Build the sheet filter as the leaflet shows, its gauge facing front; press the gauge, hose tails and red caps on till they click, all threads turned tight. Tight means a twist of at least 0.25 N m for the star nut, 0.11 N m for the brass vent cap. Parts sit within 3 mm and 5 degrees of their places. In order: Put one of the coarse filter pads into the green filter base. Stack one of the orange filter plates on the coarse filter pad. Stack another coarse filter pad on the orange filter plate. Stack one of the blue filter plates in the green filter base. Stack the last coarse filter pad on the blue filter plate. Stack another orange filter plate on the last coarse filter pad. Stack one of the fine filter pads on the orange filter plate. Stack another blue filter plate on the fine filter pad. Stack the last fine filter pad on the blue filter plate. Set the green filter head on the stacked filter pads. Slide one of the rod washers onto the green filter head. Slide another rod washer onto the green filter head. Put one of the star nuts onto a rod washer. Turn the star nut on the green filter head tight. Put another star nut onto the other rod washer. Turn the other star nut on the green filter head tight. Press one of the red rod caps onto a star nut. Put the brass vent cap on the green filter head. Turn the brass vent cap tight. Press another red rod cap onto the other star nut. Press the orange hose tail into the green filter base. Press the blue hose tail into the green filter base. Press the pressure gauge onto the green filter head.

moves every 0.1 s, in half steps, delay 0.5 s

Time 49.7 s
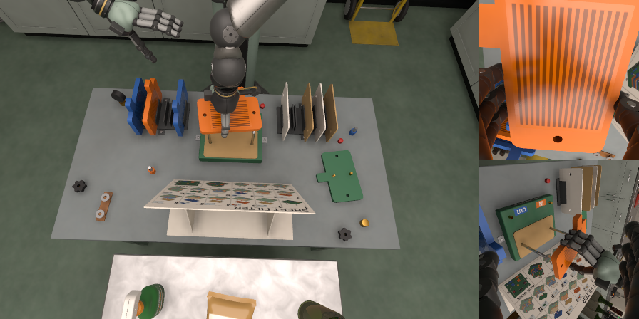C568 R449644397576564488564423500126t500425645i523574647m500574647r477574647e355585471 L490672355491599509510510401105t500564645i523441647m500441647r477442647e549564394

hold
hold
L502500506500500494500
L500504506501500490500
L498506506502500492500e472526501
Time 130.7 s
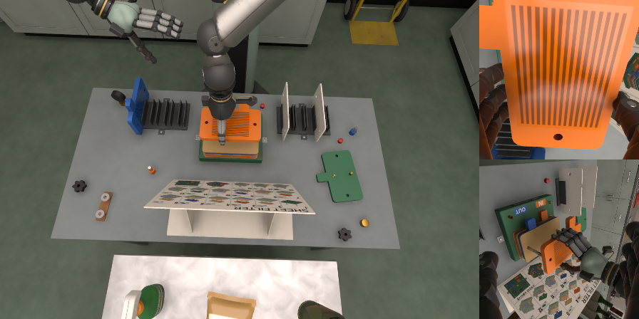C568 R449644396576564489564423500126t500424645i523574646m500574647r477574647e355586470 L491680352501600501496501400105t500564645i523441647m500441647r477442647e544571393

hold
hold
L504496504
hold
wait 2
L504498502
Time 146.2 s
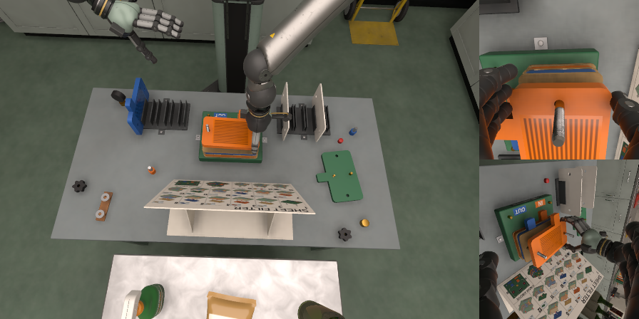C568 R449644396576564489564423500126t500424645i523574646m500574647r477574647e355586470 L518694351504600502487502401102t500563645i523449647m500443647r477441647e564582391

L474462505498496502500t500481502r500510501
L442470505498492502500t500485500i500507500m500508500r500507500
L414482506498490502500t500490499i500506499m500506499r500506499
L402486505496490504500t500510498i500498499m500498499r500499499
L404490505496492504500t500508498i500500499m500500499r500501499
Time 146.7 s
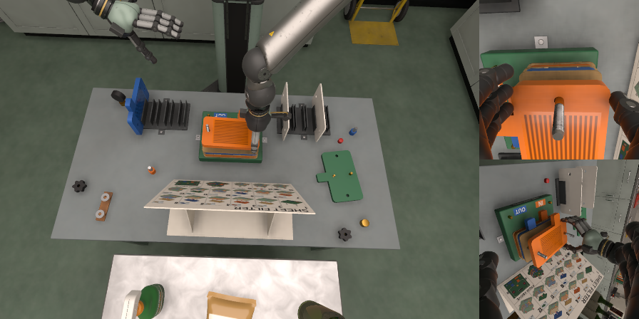C568 R449644396576564489564423500126t500424645i523574646m500574647r477574647e355586470 L518693351504600502487503401101t500563645i523446647m500444647r477444646e564581391

L408494505498492504500t500505499i500503500m500502500r500504500
L434496505t500496499m500505500
L472498505t500493500i500504500m500505500
Lm500504500
Lt500495500
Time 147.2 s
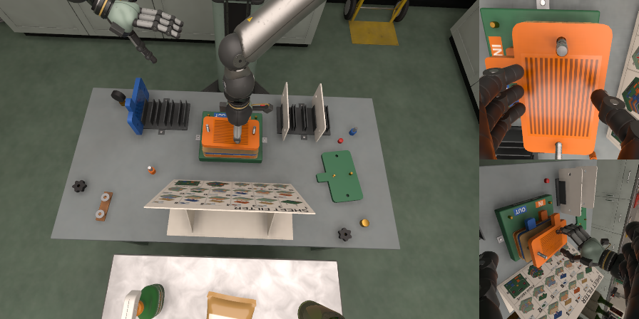C568 R449644396576564489564423500126t500424645i523574646m500574647r477574647e355586470 L500686352501600501494501400072t500545646i523456647m500455647r477456647e553580391

L502498502t500499500m500501500
L488504503t500485498i500509499m500508499r500508499
L474512505t500499500i500501500m500501500r500500499
L472518505t500499500r500499500
L482520503
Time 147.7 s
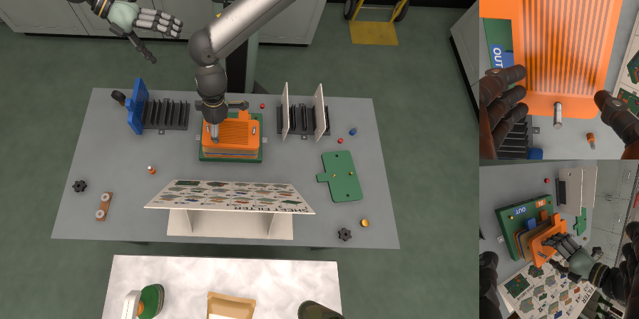C568 R449644396576564489564423500126t500424645i523574646m500574647r477574647e355586470 L486686352500600500497500400070t500546645i523459647m500458647r477459647e541582392

L492518502m500498500
L498518502498500502500
L496524504t500502501i500499500
L496528504
L494530504t500503501
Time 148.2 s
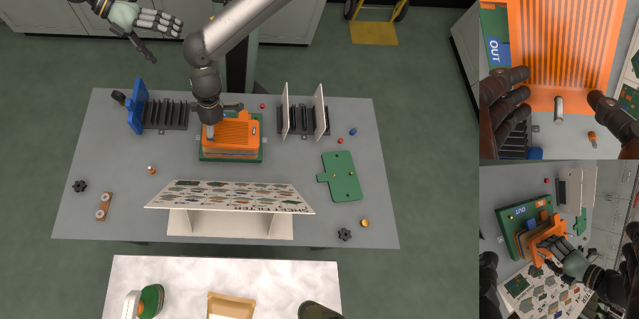C568 R449644396576564489564423500126t500424645i523574646m500574647r477574647e355586470 L481688352500600500497500400061t500540645i523462646m500462647r477462646e536585394

Lr500500502
L496530504t500504501
L496530504502500498500t500505501
Lr500501503
Lt500506501
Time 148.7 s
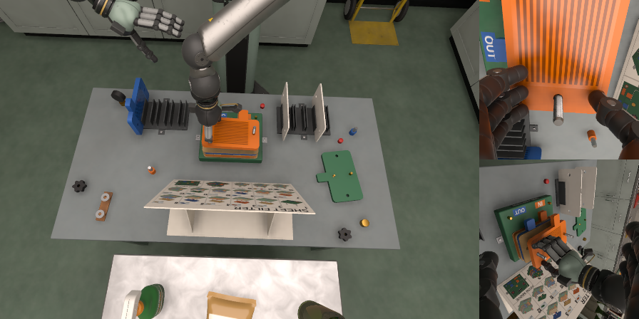C568 R450644396576564489564423500126t500424645i523574646m500574647r477574647e355586470 L480689352498600498497498400063t500540644i523460647m500460647r477459645e535587394

L502530506
L510532505t500507501
L512532503r500501503
L510532503t500507502
L502532504t500508502
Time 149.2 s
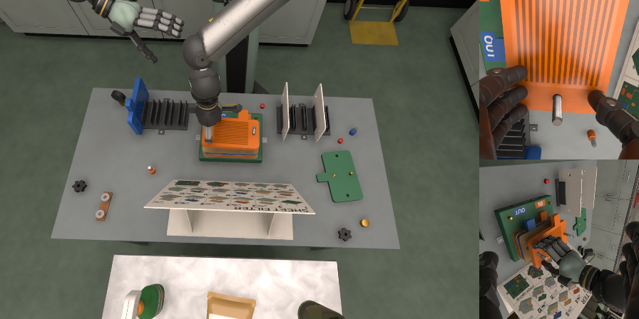C568 R450644396576564489564423500126t500424645i523574646m500574647r477574647e355586469 L480689352498600499497499400063t500540644i523460647m500459646r477459645e535587394

L494532504
L492534504
L494534504t500509501
L502534504
L510534503t500510501
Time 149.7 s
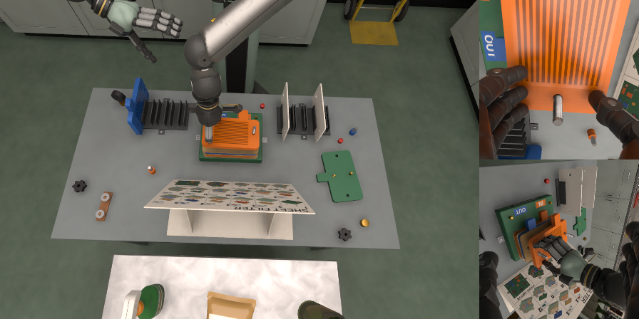C568 R449644396576564489564423500126t500424645i523574646m500574647r477574647e355586470 L481689352497600499497499400063t500540644i523460647m500459647r477459646e537586393

L512534503
hold
L504534502
L494534502t500510500
L496534502r500499501
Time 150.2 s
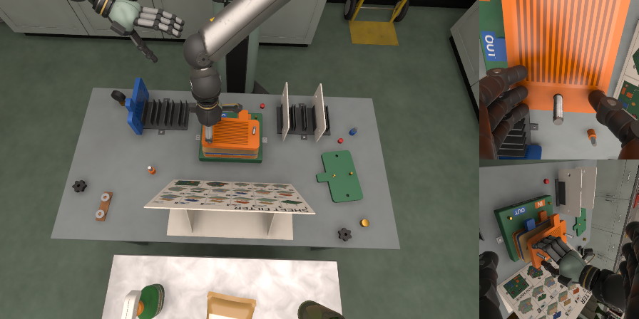C568 R450644396576564489564423500126t500424645i523574646m500574647r477574647e355586469 L480689352497600499497499400063t500541645i523460647m500459647r477460647e536587394

L500534502
L502534502r500498501
Lr500498502
hold
hold
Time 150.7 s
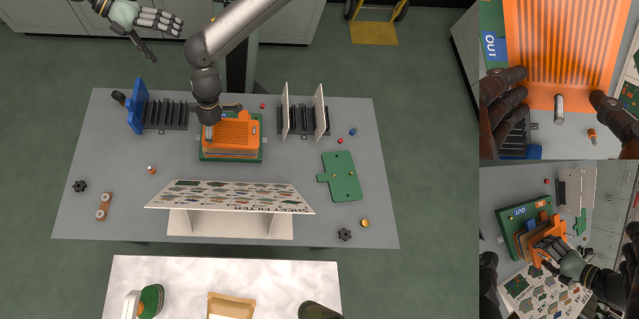C568 R450644397576564489564423500126t500424645i523574646m500574647r477574647e355586469 L480689352497600499498499400064t500541645i523460647m500459647r477460647e536587394

L502510502t500501501i500503500m500503500r500502501
L502484502t500497501i500505500m500505500r500505501
L504452502t500495500r500505500
R506498504498498502500 L508426506498504500500i500505500m500505500r500505500
R520504495494486508500 L520432507492514506500t500495500m500504500
R533514478489472517500 L530454502489524511500t500495500r500502500
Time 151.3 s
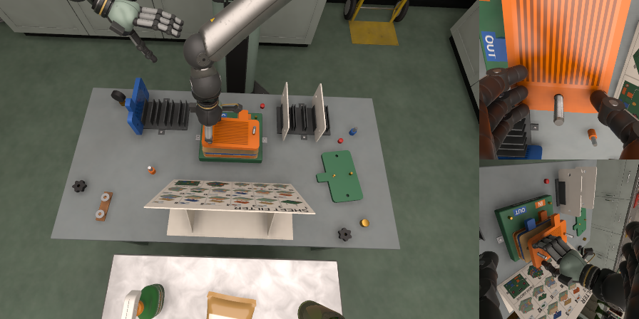C568 R449644396576564489564423500126t500424645i523574646m500574647r477574647e355586469 L480689352497600499497499400065t500542645i523460647m500459647r477460646e536587394

R542524462487462523500 L534476496489530515500t500495500
R544528454487458525500 L536490494489532515500t500488498i500507499m500506499r500507499
R544530454485456525500 L540492494485538517500t500499500i500501500m500501500r500501500
R544528458483456525500 L546490496479546521500t500499500e606484504
R544526464483458525500 L550490499477550523500t500503500e613488512
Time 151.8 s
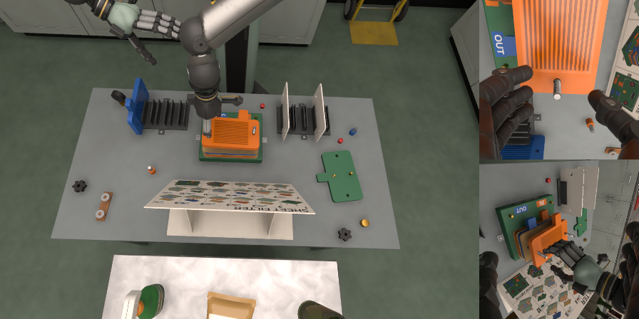C568 R450645395575565491566425504126t500424645i523574646m500574647r477574647e356585466 L481677352497600497493497400057t500540645i523465647m500465647r477466647e542578392

R546524464483456527500e587464395 L554490499479552525500
R546526462483456527500e591464405 L554492495479550525500t500501500m500499500
R544526458483458525500e600468415 L552494493479550525500
R544528458483458525500 L552500493479552525500
R544528460483456525500 L552504493477552525500
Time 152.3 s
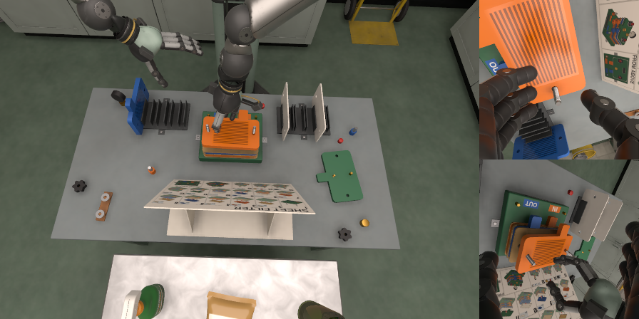C568 R461653383560580508571443541126t500425645i523574646m500574647r477574647e369579435 L491673350479597486461479410047t500533645i523469646m500469646r477469647e567572392

R544532462483456525500 L550510493477552525500
R544536462483456527500 L550518493477552523500
R542540462483458527500 L546530494479546521500e529550513
R542544462483458525500 L542538492481542521500e514556505
R540546464483460523500 L534548494485536517500
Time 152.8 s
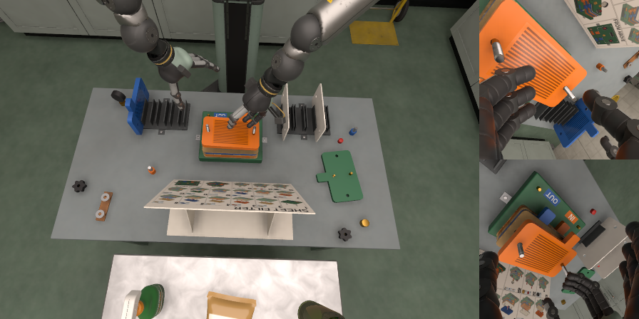C568 R472661372534593515556467576126t500425645i523574646m500574647r477574647e394570411 L505671348451586484433451444049t500535645i523467647m500467647r477468647e595574399

R536550466485462521500 L524554497489528513500
R525556477489472515500 L510554499494514506500
R515560487493482510500 L500552502498504502500
R506558496494490504500 L496548504
R500552500 L496540504
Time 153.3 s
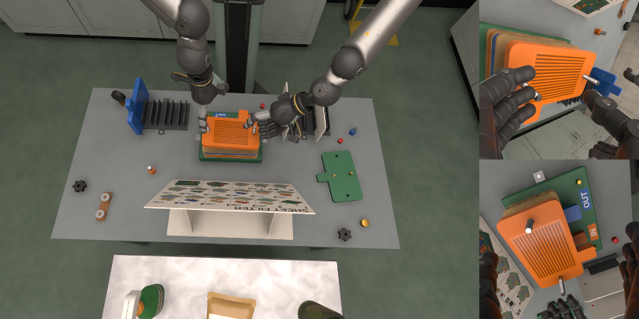C568 R484671361506599509524490596126t500425645i523574646m500574647r477574647e426568398 L518677346430571495430430489050t500535645i523467647m500467647r477468647e607584405

R496546502 L498522502
R496542504 L498506502
R498524504
hold
L498498502
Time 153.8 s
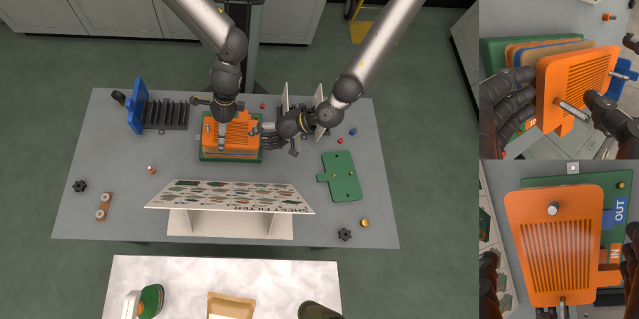C568 R490687354493600500501500600126t500425645i523574646m500574647r477574647e446576396 L521692346425566501434425502050t500535645i523467647m500467647r477468647e603595403

hold
R498498502
hold
R496498502 L496498502
R494498502
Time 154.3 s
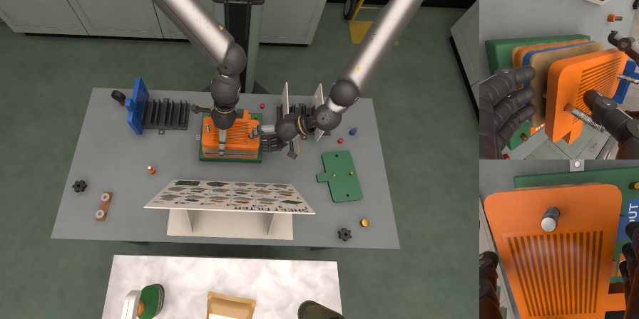C568 R490696354493600500501500600126t500425645i523574646m500574647r477574647e447582395 L521695346425567501433425502050t500535645i523467647m500467647r477468647e602597403

hold
hold
hold
Rt500503500i500496500m500496500r500496500
Rt500507500i500493500m500493500r500493500
Rt500510500i500490500m500490500r500490500
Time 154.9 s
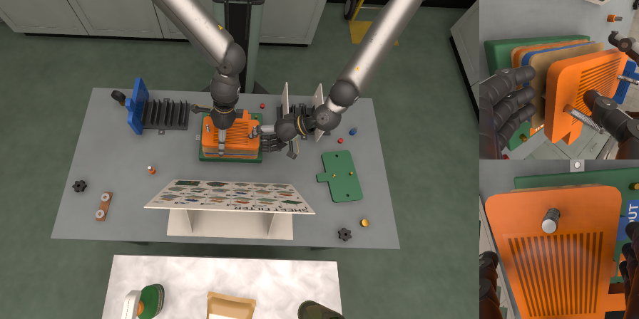C568 R490696354493600500501500600126t500425645i523574646m500574647r477574647e446581395 L521695345425567501433425502050t500535645i523467647m500467647r477468647e602597402

Rt500510500i500490500m500490500r500490500
Rt500509500i500495500m500491500r500491500
Rt500506500i500496500m500496500r500496500
Rt500496500i500501500m500501500r500501500
Rt500509503i500493501m500494501r500495501
Rt500525503i500486502m500486502r500486502
Rt500539500i500478501m500478501r500478501
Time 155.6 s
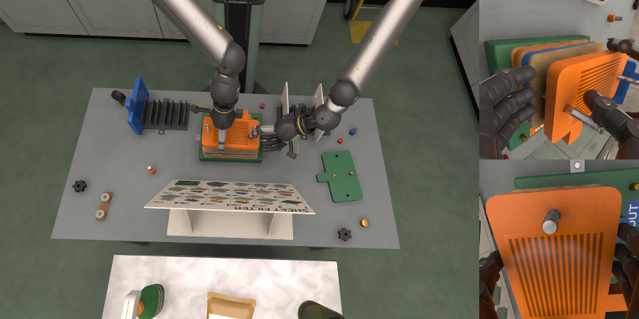C568 R490695354493600500501501600109t500435646i523562647m500562647r477562647e446581395 L521695345425567501433425502050t500535645i523467647m500467647r477468647e602597402

L490498505
Rt500537499i500478501m500478501r500478501 L480498505
Rt500536499i500479501m500479501r500480501 L474498505
Rt500534500i500481501m500481501r500481501 L476498503498500500500
Rt500531501i500482501m500482501r500483501 L482496503
R498496502502500498500t500528501i500484501m500484501r500484501 L490492503
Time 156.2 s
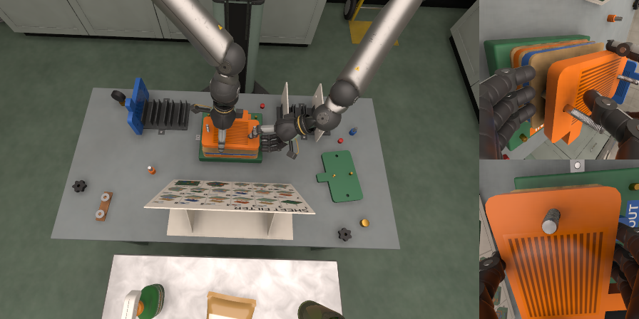C568 R490695354493600500501501600104t500437647i523560647m500559647r477559647e446581395 L521695345425567501433425502050t500535645i523467647m500467647r477468647e602597402

R498494502502500496500t500526501i500485501m500485501r500485501 L496488502
R498494502502500494500t500524502i500486501m500486501r500486501 L500484502
R496492502502500492500t500523502r500487501 L500482502
R496490502502500492500t500522502i500487501m500487501 L498480502r500502499
R496490502502500494500r500488501 L500480502
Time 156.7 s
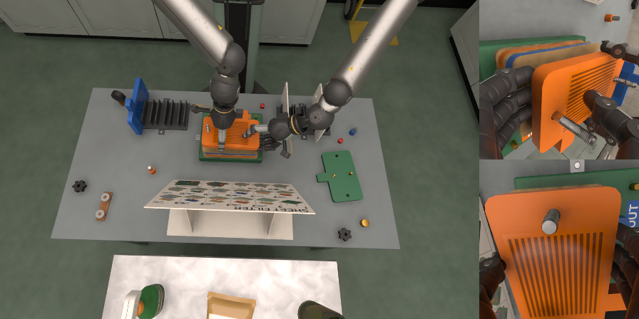C568 R490696354493600500501500600104t500437646i523559647m500559647r477559647e446581395 L516695346425567500434425502050t500535645i523467647m500467647r477468647e600597401

R498490502t500521502m500488501 Li500504499m500505499r500505498
Li500506499m500507499r500507498
R498490502 Li500507499m500508499r500509498
Li500508499m500509499
R500492502496500498500t500523502i500486501m500486501r500487501 L504482502m500510498r500510498
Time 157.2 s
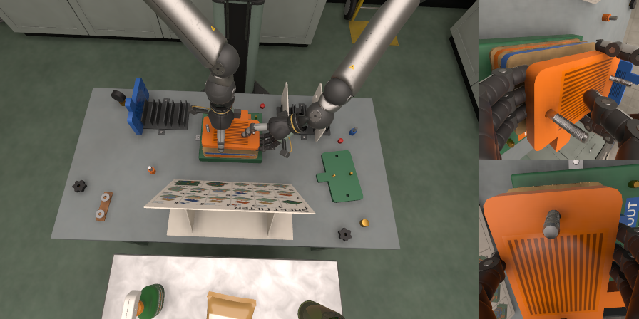C568 R490695354498600502501498600104t500437646i523559647m500559647r477559647e442581395 L515694346425566501434425502054t500535645i523464647m500463647r477463648e601596402

R506492504488502499500t500524502r500486501 L508480502i500509498m500510498r500511498
R508494508488502499500i500485501 L508480504m500510498r500512498
R507494510498500498500 L507480510i500509498m500511498r500513497
R501492512506500500500 L503480512r500513497
R497492512512502499500t500524502i500487502m500487501r500488501 L499478512m500511497r500513497
R490494509514502499500 L494478508i500509498m500511497r500514497
